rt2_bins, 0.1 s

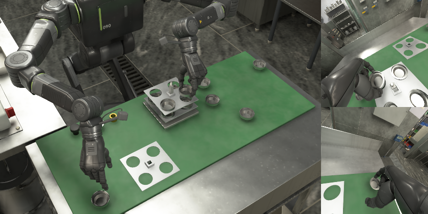R 686 -352 96, 12 17 -98, 81 -58 0, 44, tips 15 7 124, 16 87 126, 6 44 74, -10 40 66, -21 39 59. L 529 56 131, 0 -20 -98, -100 0 0, 33, tips 15 -13 124, 15 -78 125, 7 -45 64, -10 -42 57, -21 -41 52. Base. Camera 1326 -574 1079, -58 38 -72, 54 84 1

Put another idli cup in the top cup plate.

0 133 118 124 128 128 126 140 128 128 128 128 128 128 128 128 128 128 128 128 128 128 128 128 128 128 128 128 128 209 128 128 128 128 128 128 128 128 128 128 128 128 128 128 128 128 128 128
